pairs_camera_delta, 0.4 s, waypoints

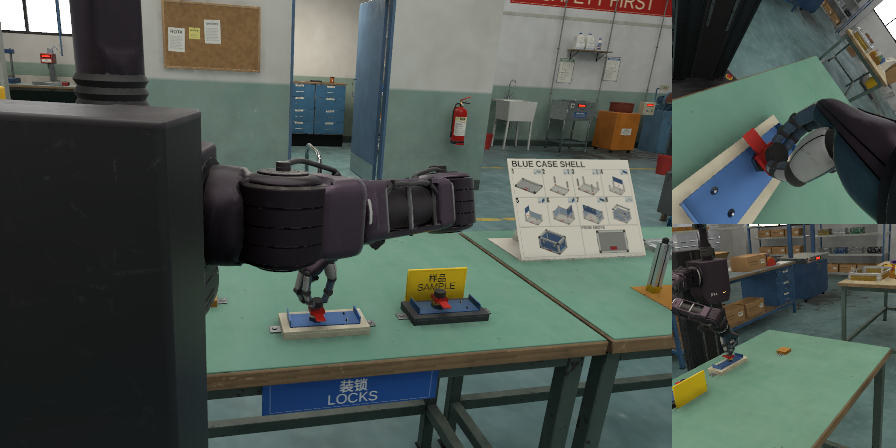R -37 148 1004, -3 94 33, -88 14 -46, 18, tips 13 23 104, 20 53 105, 5 54 105, -8 36 47, -18 35 42. Base. Camera 504, 5 -95 -30

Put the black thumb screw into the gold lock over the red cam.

position x=+0 y=+3 z=+3 rotation rx=-3.0 ry=-0.2 rz=+0.0 grip=-15 thumb thumb_x=+3 thumb_y=+15 thumb_z=-4 index index_x=-2 index_y=-8 index_z=-3 middle middle_x=+0 middle_y=-5 middle_z=-2 ring ring_x=+0 ring_y=+0 ring_z=+0 little little_x=+1 little_y=-1 little_z=+1 | base forward=+0 left=+0 turn_left=+0.0
